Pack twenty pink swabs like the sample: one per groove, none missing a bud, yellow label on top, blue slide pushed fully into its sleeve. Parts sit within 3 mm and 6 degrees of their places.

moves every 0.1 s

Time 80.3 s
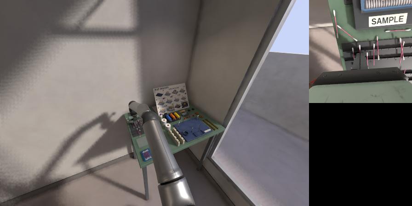C532 R453675438496600509591500541001e493590356

R502490496
R505481491
R512481477
R519490463500499500500e521450481
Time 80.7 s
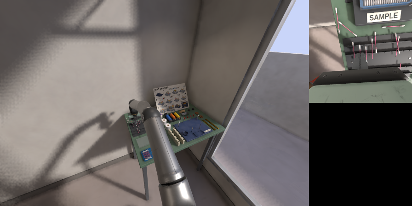C532 R455670433496599509591500541001e496579352

R525495454
R527498451
R526500450
R526501450499499500500
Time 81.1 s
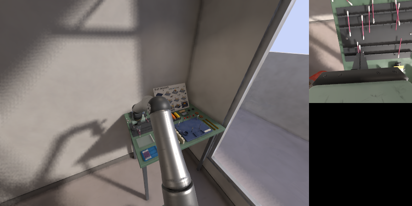C532 R466668413496599510591500542001e505558341

R527501451
R527500451
R527501451
R527501451499499499500
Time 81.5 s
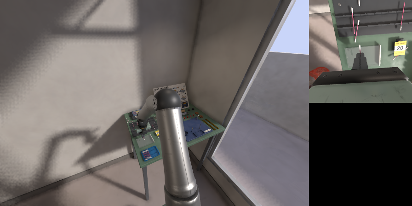C532 R478668391495599510591500542001e511545329

R525502452
R523503456
R519503465
R514503475
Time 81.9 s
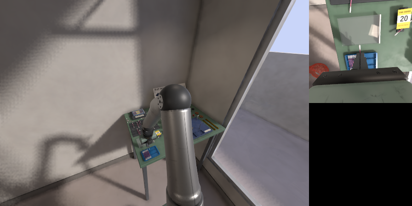C532 R488669372496599510590500543001e515538319

R507502487
R502501496
hold
hold
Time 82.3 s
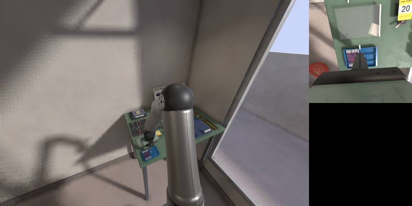C532 R490669369496600509590500543001e516537317

R502505493
R504510486500499500500
R504513488
R502513494
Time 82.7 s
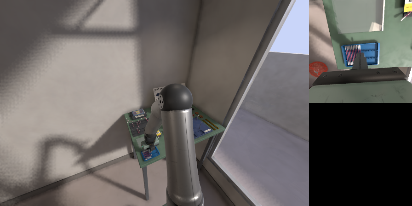C532 R491674365496600509590500544001e515537318

R501509498
R500504499500500500510
R500502500500500500508
R500501500
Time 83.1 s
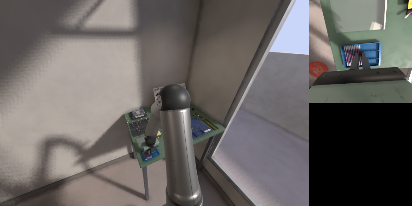C532 R492676364496600509590500544007e514538320

hold
hold
hold
R498490502
R496482506500500500511
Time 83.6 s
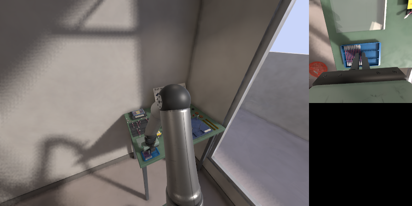C532 R491674364496600509590500544007e515537319

R489483519
R481488533500501500500
R475493541
R473495543500501500500e492516524
